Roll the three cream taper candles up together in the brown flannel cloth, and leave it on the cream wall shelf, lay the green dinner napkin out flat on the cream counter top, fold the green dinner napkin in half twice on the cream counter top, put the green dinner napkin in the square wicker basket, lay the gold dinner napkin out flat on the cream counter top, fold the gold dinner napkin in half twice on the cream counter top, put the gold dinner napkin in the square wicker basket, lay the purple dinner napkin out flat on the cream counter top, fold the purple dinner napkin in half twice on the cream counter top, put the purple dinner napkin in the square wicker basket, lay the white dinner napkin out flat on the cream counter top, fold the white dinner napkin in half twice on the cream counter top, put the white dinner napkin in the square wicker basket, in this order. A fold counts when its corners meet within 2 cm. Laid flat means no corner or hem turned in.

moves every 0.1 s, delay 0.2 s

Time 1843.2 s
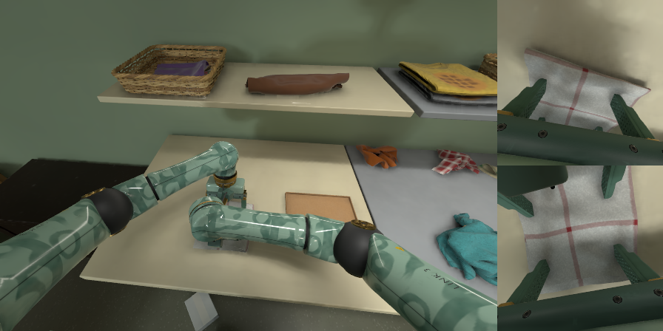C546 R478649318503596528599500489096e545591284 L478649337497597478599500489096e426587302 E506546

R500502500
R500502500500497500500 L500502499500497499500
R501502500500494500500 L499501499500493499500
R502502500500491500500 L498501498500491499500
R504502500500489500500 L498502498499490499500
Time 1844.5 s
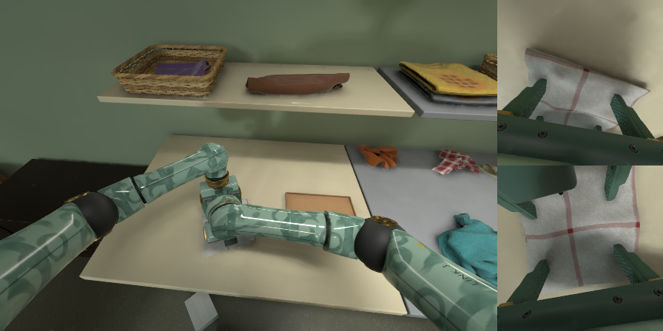C546 R482649318492596527596500529096e555590286 L475649336506598479596500529096e419588300 E506546

R509503501500484500500 L496502496499484499500
R509503501500485500500 L497502496499485499500
R508503501499486499500 L498502496500486500500
R508503501499486499500e511494503 L499502496500486499500
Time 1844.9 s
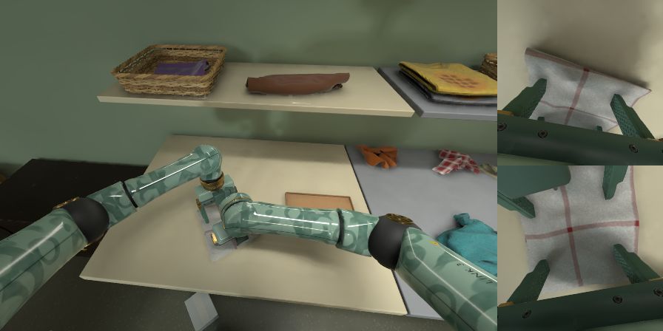C546 R485648319486596525587500549096e561589286 L473649335511597480587500550096e415589298 E506546

R508503502500486500500 L500502496500486499500
R508503502500486500500 L501502495500485499500
R509503502500485500500 L502502494500485499500
R510503503500485500500 L502502494500485499500
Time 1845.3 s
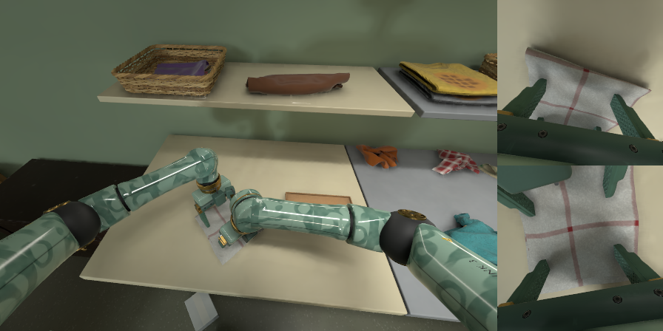C546 R488648319481596521575500566096e566587287 L473649333514598483575500566096e411590296 E506546

R510503504500485499500 L503502494500485499500
R510503504500484499500 L504502493500484499500
R510503504499484499500 L503502492500484499500
R510503505500485500500 L504502492500485499500
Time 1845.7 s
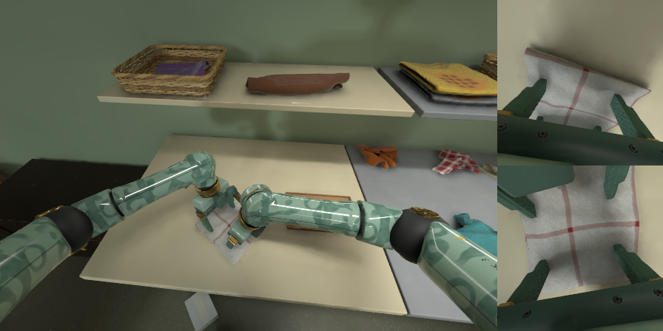C546 R491648320477596517559500581096e570586287 L474649331518597487559500581096e408590294 E506546

R510503505500485500500 L504502493500485500500
R510503505500485499500 L504502493500485500500
R509503504500486499500 L504502493500486499500
R508503504500487500500 L503501493500487499500
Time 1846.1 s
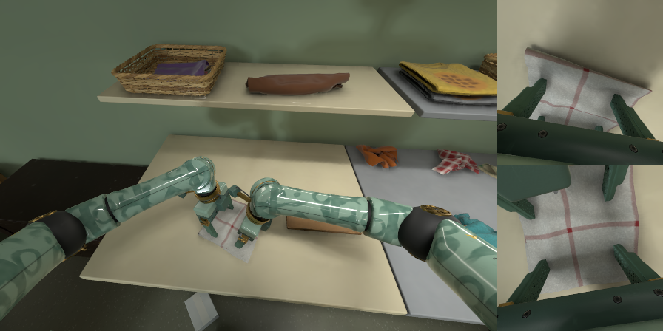C546 R495648322474596511539500592096e574584288 L475649328520598491539501592096e406591292 E506546

R507503503500488500500 L503501494500488500500
R506503503500489499500 L503502496501489500500
R505503502500490499500 L502502497501490499500
R503503501500492500500 L501502498500491499500
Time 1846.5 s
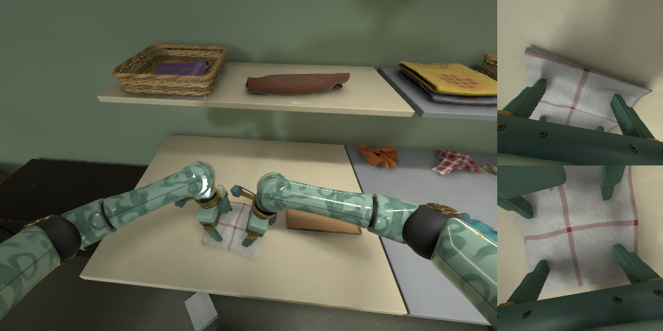C546 R498648323472596506521500598096e576583288 L476649326522598495521500598096e404592290 E506546

R502503501500495500500
hold
hold
hold
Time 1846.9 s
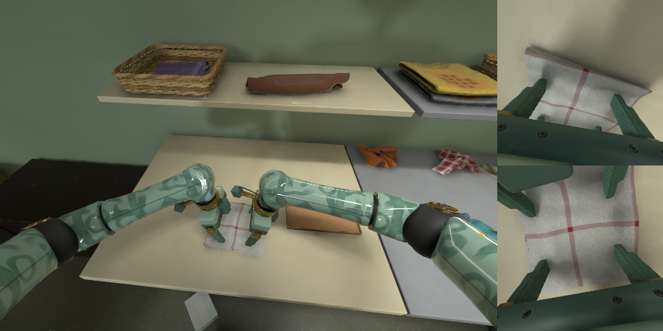C546 R498648324472596503512500599096e576583288 L477649325523597497512500599096e403593289 E506546

R502501500 L500499500
R502498500 L500496499
R501494500 L499492500
R500489500 L498489500
R500487499 L498488500
R500488499500500499496 L498488500500500501497
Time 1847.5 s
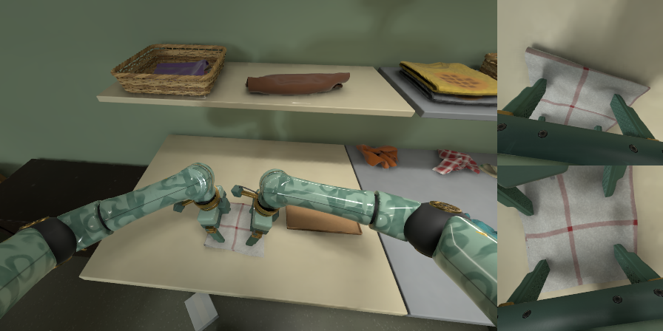C546 R499647324472596503511500599096e576582288 L476647325523597497512500599096e403592289 E506546

R500489499500503499500 L497489501501503501500
R499490497499506499497 L494490501501506501496
R499491495499508498500 L490490503501508502500
R498491493499510498496 L488490505502510502497
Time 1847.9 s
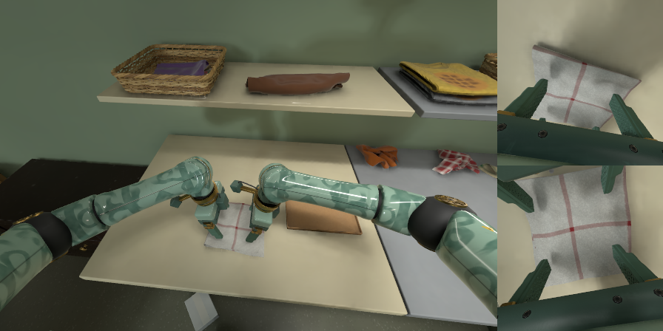C546 R499642324473596504513500599092e577579289 L475642325522598498513499599093e401590290 E506546

R497491491499511497500 L486491508503511502500
R497492490499512497497 L485492508502511503496
R497493490499512497500 L486493508502512503500
R497495490499512497496 L488494508503513503496
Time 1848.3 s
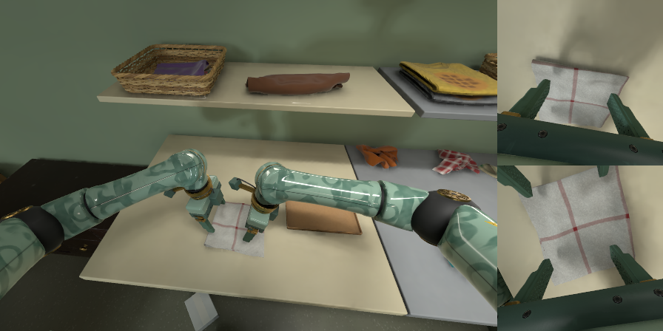C546 R498638321477597506528501596085e577577291 L470638328519598498527497596086e399586291 E506546

R496497491499513497500 L491496508503513503500e501499501
R495498492500514497496 L495498508502514502496
R494499492500514498500 L497500507502516502500
R492499493500515499495 L498500508503517503496
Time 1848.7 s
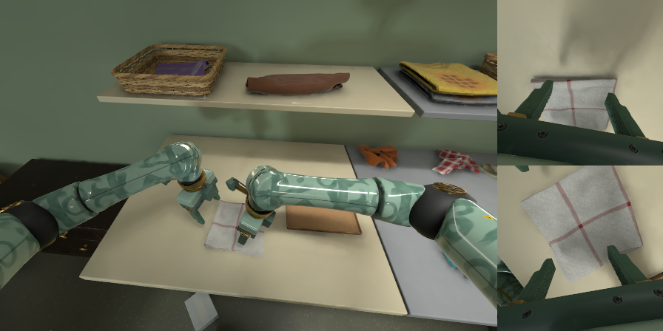C546 R496636317482598509545500589078e575574292 L465636331514599498545495589078e398584292 E506546

R490499493499517499500 L499499508503518503500
R489500493499518499496 L499499509502518502495
R487500494500517499500 L499500508502519502500
R487500495500517499495 L499500508503519503496
